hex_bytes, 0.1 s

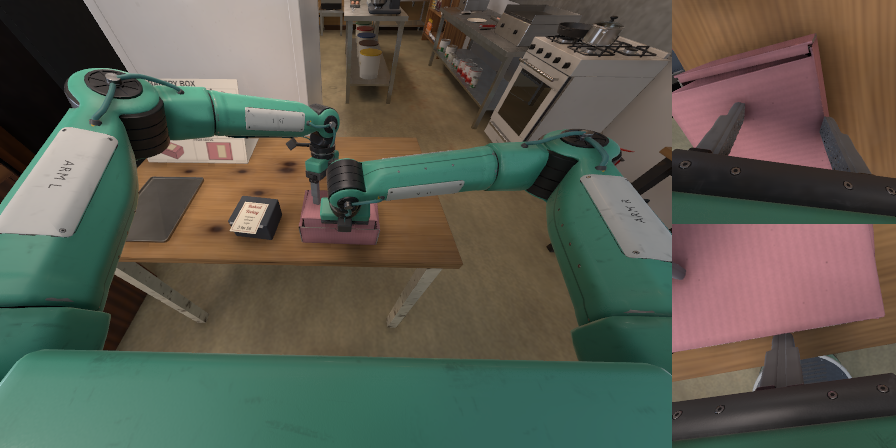R 23 481 373, 2 97 26, 100 -1 -5, 0. L -36 480 503, 0 97 -23, 46 20 86, 79. Base. Camera 578, 0 78 62, 100 0 0

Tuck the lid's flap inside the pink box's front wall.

7D483B7AE7FF7DC7FFFFF7FF7FE81676D8487FC464800800800
